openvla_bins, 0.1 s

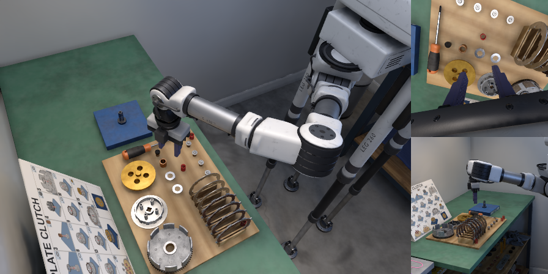R -106 33 939, -6 62 78, 86 43 -27, 45. Base. Camera 933, 7 -62 -78

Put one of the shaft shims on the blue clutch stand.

127 139 142 130 128 125 104 128 128 128
